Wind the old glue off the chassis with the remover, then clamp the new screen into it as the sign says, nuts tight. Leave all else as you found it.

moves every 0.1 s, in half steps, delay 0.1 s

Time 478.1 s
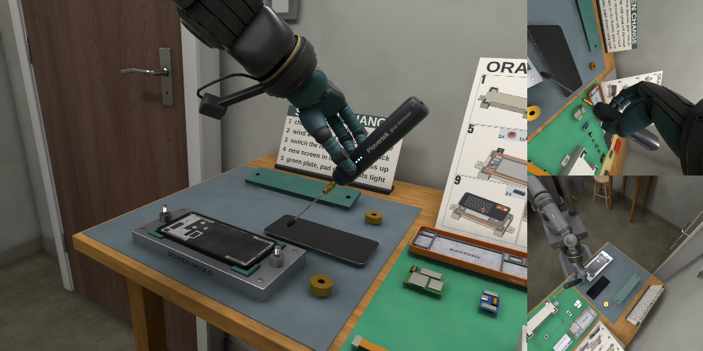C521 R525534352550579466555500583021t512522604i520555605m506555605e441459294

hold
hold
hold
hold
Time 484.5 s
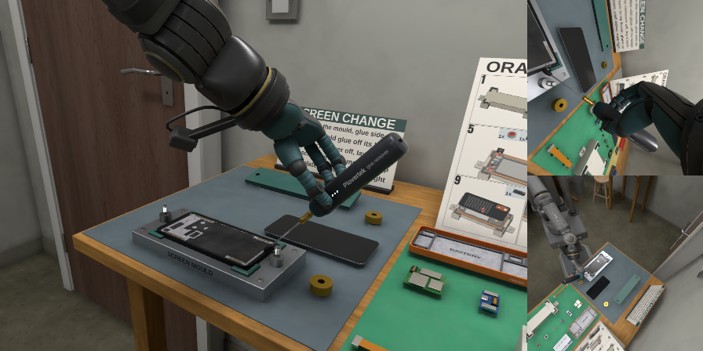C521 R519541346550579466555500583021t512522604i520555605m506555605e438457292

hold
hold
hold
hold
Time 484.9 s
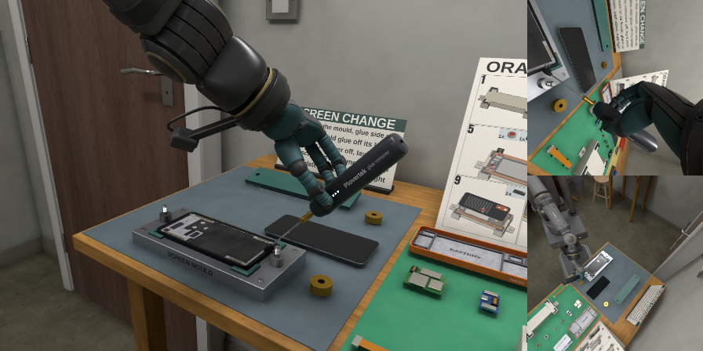C521 R519541346551579466555500583021t512522604i520555605m506555605e438457293

hold
hold
hold
hold
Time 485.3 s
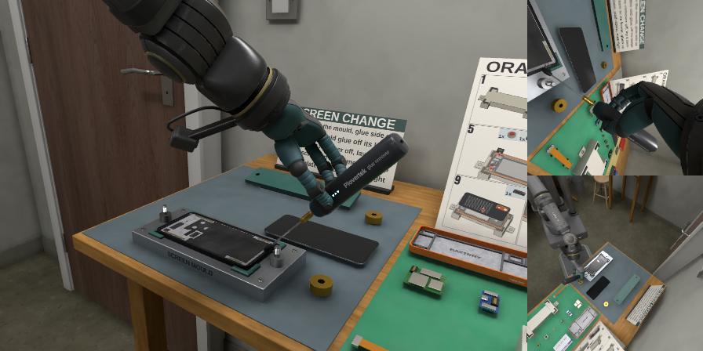C521 R519541346551579466555500583021t512522604i520555605m506555605e438457293

hold
hold
hold
R502498501
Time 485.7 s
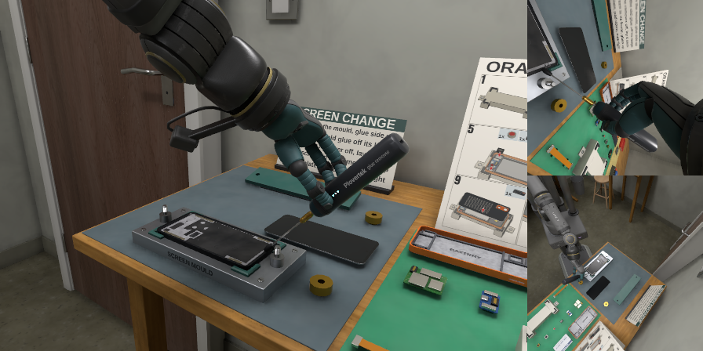C521 R519541346551579466555500583021t512522604i520555605m506555605e438457293

R503498503
hold
R503500503
R503500503
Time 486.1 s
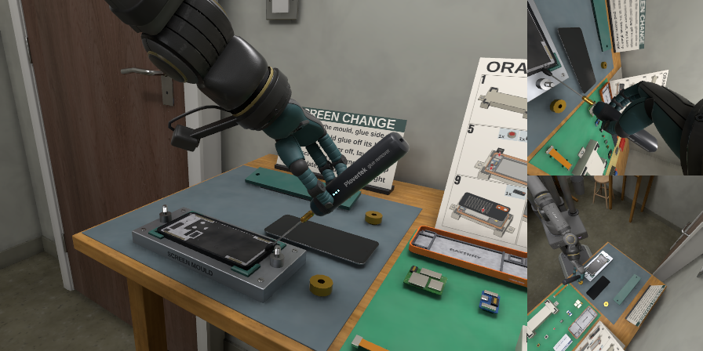C521 R519541347550579466555500583021t512522604i520555605m506555605e438457293

R505500504
hold
R503498503
R503498503
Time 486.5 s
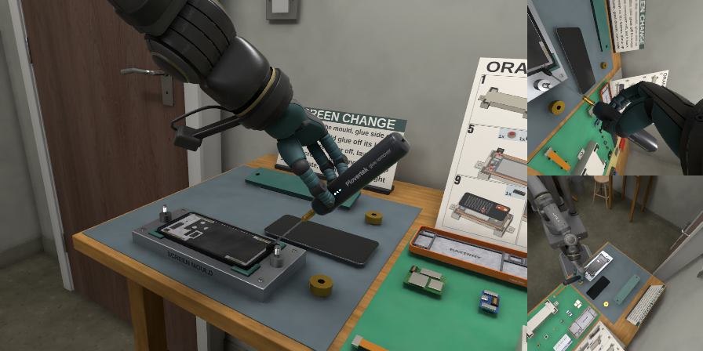C521 R519541347551579466555500583021t512522604i520555605m506555605e439458293

R503500503t500516495m498491496
R503500503
R503500503i500494499
R503498503
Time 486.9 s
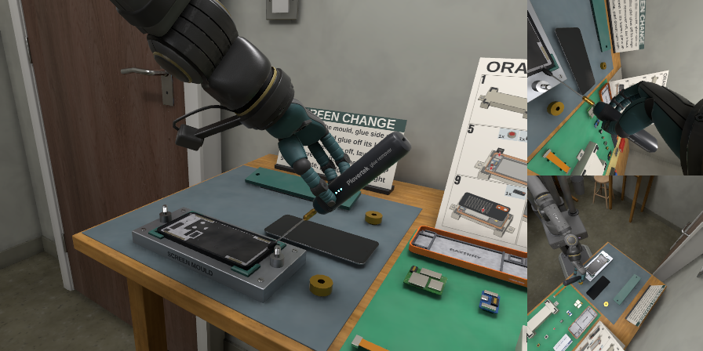C521 R520541348550579466555500583021t512522604i520555605m505555605e439458294

R504498502
R504498502
R504498502
R505500504
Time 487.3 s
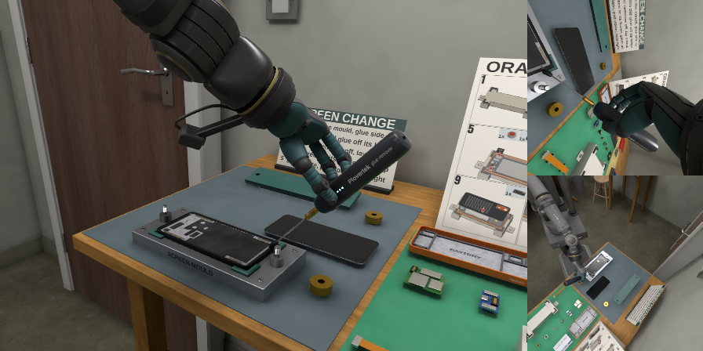C521 R520541348550579466555500583021t512522604i520555605m505555605e439458294

hold
R503500503
R503498503
R503498503
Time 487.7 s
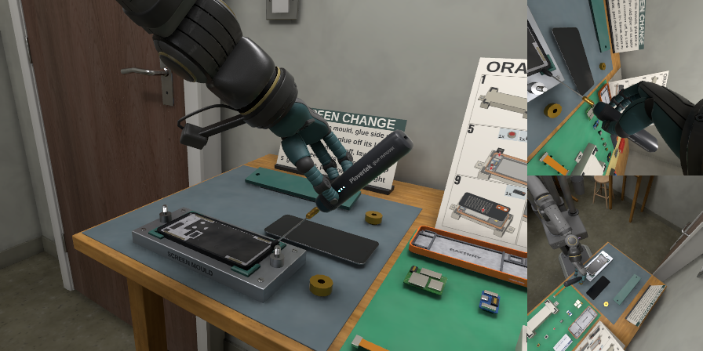C521 R521541349550579466555500583021t512522604i520555605m505555605e440458294

R503500503
R503500503
hold
R504498502
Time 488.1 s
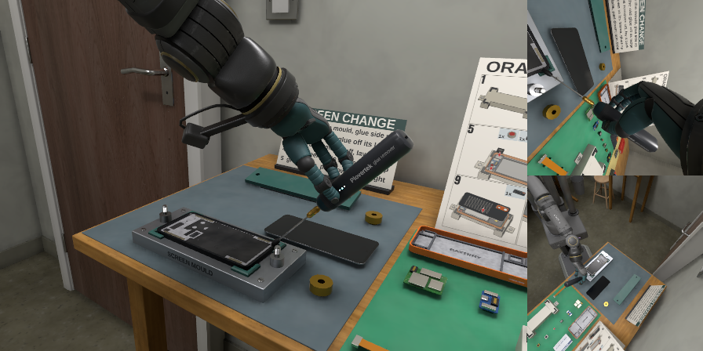C521 R521541350550579466555500583021t512522604i520555605m505555605e440458295

R504498502
R503498503
R498494506
R492488508
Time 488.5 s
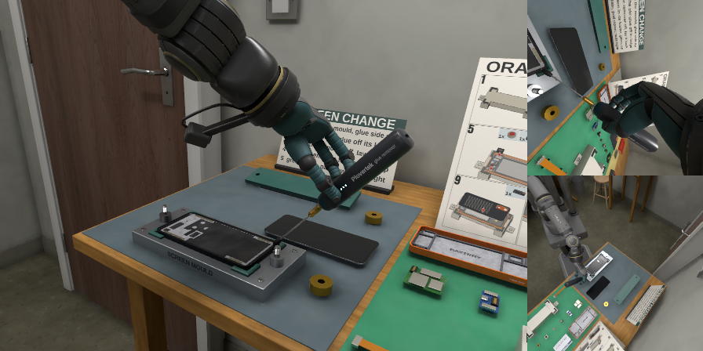C521 R521541350550579466555500583021t512522604i520555605m505555605e441459295

R491480505
R497476503
R506472502
R516470503
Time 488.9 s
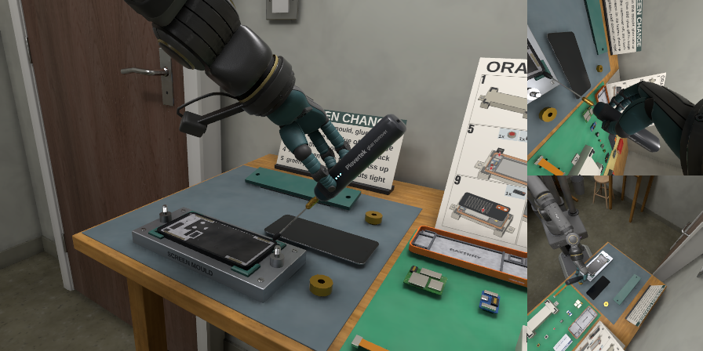C521 R520538351551579466555500583021t512522604i520555605m504555605e440458294

R526474505t501516496i499493498m500491497
R532482507
R526490505
R514496502
